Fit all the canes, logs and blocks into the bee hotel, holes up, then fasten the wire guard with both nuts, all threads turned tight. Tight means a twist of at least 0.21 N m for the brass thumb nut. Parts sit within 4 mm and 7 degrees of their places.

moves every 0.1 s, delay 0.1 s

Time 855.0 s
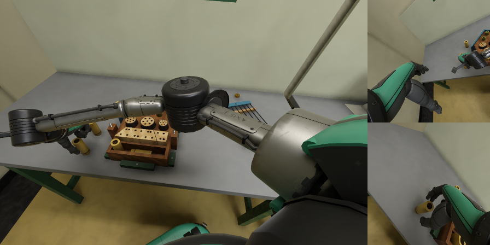C548 R413609324502600499476501597051t515514624i524580625m506580625r490540566l478540559e503549312 L384525275500600500531500405096t515512623i521394624m504394625r487393622l472396602e381525182 E472543

hold
R500495499l501499501
R501488499
R501476500
R501463501
R500456500501500501500
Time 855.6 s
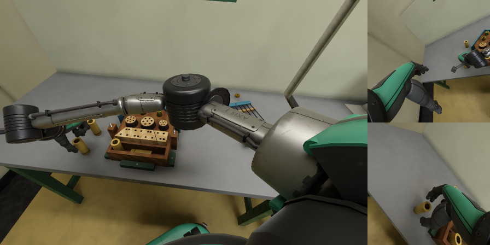C548 R413604324502600499476501597051t515514624i524580625m506580625r490540566l479539560e503547313 L384525275500600500531500405096t515512623i521394624m504394625r487393622l472396602e381525182 E472543

R500458500e501479505
R500467500500500501500
R500477500
R500488500
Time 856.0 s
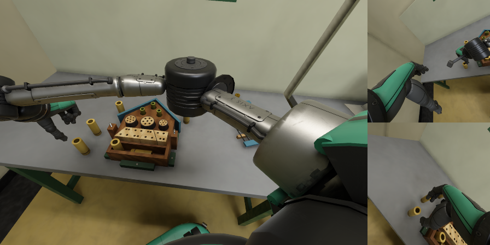C548 R413588324500600500476500597051t515514624i524580625m506580625r490540566l479539560e504539315 L384525275500600500531500405096t515512623i521394624m504394625r487393622l472396602e381525182 E472543

R500495500
hold
hold
R500507499t500503500i500497500m500498500
